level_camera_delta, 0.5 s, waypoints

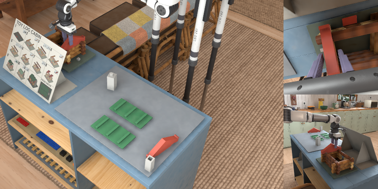R -359 1218 1655, 1 100 0, -77 0 64, 37. Base. Camera 1360, 3 70 71, 100 -5 0

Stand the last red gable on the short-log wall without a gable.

R517445483500501500500 B500500500
